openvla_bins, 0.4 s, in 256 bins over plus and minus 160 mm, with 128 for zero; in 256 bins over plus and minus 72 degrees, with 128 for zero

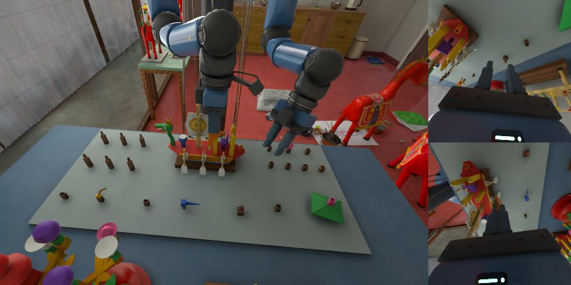R -1 -40 506, -5 72 69, -7 69 -72, 3. L 164 12 529, -35 81 47, 58 58 -57, 31. Base. Camera 560, 4 -72 -69

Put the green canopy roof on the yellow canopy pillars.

188 100 145 128 129 127 0 190 172 125 136 111 102 83 128 128 128
